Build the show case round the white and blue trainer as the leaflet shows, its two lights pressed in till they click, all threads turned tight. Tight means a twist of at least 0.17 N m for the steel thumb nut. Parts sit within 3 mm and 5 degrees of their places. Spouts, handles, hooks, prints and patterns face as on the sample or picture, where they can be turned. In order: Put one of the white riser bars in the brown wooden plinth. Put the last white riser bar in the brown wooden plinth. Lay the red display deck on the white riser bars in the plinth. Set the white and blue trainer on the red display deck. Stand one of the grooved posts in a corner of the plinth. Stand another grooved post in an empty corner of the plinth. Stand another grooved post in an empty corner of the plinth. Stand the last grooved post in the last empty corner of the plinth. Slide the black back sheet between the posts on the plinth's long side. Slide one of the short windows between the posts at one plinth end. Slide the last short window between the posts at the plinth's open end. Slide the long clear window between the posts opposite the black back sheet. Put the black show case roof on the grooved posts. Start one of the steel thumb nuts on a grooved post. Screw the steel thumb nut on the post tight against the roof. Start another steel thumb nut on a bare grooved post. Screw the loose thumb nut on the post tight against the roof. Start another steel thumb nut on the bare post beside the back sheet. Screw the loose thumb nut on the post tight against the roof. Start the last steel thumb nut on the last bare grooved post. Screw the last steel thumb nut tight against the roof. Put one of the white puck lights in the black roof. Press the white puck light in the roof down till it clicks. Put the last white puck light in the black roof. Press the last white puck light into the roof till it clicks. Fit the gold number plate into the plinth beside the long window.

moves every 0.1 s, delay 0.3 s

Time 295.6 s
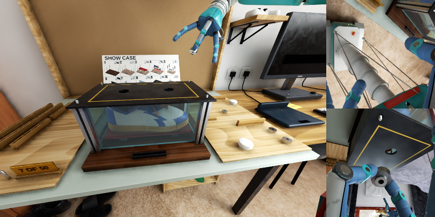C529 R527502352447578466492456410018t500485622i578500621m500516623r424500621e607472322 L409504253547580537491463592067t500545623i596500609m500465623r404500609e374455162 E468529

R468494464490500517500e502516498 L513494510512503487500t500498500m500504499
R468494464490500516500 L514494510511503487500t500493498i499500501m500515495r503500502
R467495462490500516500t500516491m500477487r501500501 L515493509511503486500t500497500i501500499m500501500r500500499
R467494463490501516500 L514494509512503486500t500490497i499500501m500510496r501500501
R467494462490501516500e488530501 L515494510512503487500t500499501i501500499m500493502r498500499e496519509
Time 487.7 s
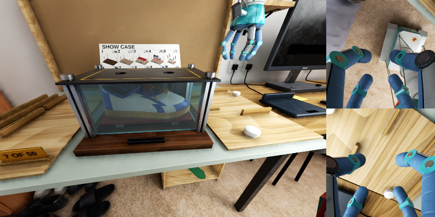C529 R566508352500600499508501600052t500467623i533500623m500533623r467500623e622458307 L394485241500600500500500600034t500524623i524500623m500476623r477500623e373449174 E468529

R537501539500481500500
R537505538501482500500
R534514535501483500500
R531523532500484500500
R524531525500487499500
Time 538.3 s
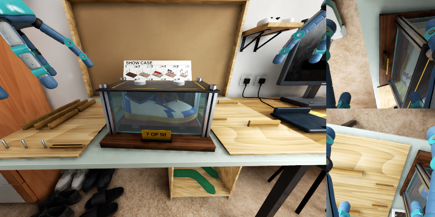C523 R579501301500600500417500556126t500427623i573500623m500572624r427500623e637452260 L446508301521595524433496574126t500572623i572500623m500428623r428500623e371463258 E495523

hold
hold
hold
hold
hold
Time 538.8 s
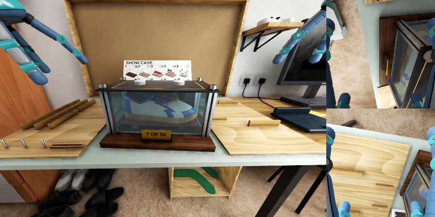C523 R579501301500600500417500556126t500427623i573500623m500572624r427500623e637452260 L444507301520595524433496574126t500573623i573500623m500427623r427500623e370463256 E495523

hold
hold
hold
hold
hold
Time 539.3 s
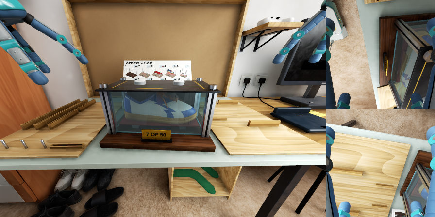C523 R579501301500600500417500556126t500427623i573500623m500572624r427500623e637452260 L444507301520595524433496574126t500573623i573500623m500427623r427500623e370463256 E495523

done
